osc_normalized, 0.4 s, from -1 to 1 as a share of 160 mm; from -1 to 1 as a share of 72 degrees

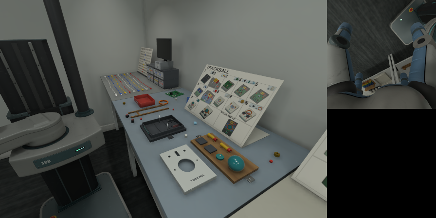R 307 -316 1112, 0 0 -100, 0 100 0, 160, tips 0 -93 158, 93 0 158, 0 93 158, -93 0 158. Base. Camera 730 99 1224, -73 52 -45, 59 80 -2

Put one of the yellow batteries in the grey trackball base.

[0.001, 0.001, 0.004, 0.000, 0.000, 0.000, -1.00, 0.000, 0.000, 0.000, 0.000, 0.000, 0.000, 0.000, 0.000, 0.000, 0.000, 0.000, 0.000, 0.555, 0.000, 0.000]
